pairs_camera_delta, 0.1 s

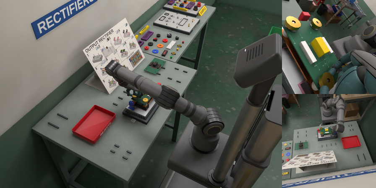R -32 16 1298, -3 69 72, 98 17 -12, 11, tips 13 22 91, 15 55 92, 5 37 53. Base. Camera 1032, 0 -71 -71

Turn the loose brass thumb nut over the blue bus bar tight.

position x=+0 y=+1 z=-1 rotation rx=-0.2 ry=-8.5 rz=-9.0 grip=+1 thumb thumb_x=+0 thumb_y=-2 thumb_z=+0 index index_x=+0 index_y=+1 index_z=+0 middle middle_x=+0 middle_y=+0 middle_z=+0 | base forward=+0 left=+0 turn_left=+0.0
